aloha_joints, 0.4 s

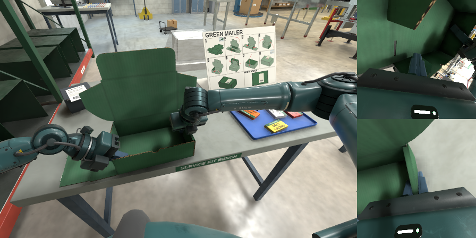R joints 85 40 -97 110 -123 73 -106, 508 -138 828, 44 1 -90, 4 -100 0, 9. L joints 69 50 -85 112 -81 46 -128, 415 55 832, 3 -71 -71, 2 -71 71, 0. Torso joints 313. Base. Camera 110 -20 1248, 73 -18 -66, -24 -97 0
[1.205, 0.878, -1.485, 1.947, -1.408, 0.795, -2.237, 0.00, 1.477, 0.699, -1.697, 1.912, -2.144, 1.272, -1.854, 0.08, 0.313, 0.000, 0.000, 0.000]

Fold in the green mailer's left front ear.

[1.198, 0.966, -1.431, 1.852, -1.266, 0.891, -2.332, 0.00, 1.464, 0.694, -1.704, 1.902, -2.148, 1.259, -1.854, 0.07, 0.312, 0.000, 0.000, 0.000]
